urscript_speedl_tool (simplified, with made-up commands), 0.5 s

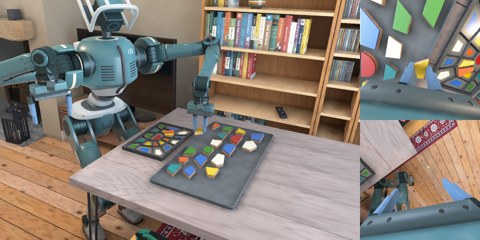R -438 413 982, 0 100 0, -74 0 -67, 110. L 102 560 1220, 1 100 0, -94 1 34, 32. Base. Camera 621, 1 39 92, 100 -2 0

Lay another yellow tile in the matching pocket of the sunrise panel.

right: speedl(in_tool([0.000, 0.000, 0.000, 0.00, 0.00, 0.00]), a=5)
right: rq_move(0)
left: speedl(in_tool([0.140, 0.209, 0.000, 0.00, -0.01, -1.08]), a=5)
left: rq_move(205)
set_base([0.000, 0.000, 0.000])
